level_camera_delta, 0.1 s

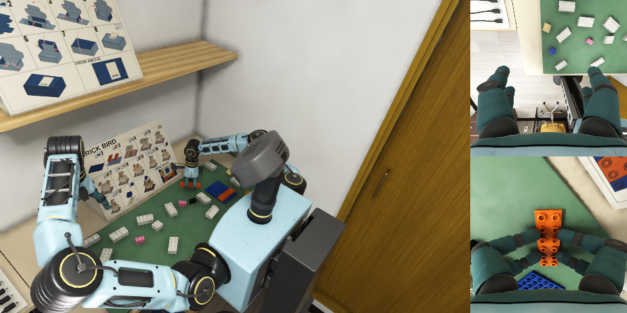R -76 1021 1102, 0 100 0, -9 0 100, 20, tips 19 -18 110, 19 19 109, -19 19 109, -19 -18 109. L -329 685 580, 0 100 0, 62 0 79, 112, tips 19 66 131, 19 -66 131, -19 -66 131, -19 66 131. Base. Camera 1027, 8 59 80, 99 -14 0

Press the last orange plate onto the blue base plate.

R500501499500500500484t500503497i500494497m500494497r500506497 L500500500500500500500
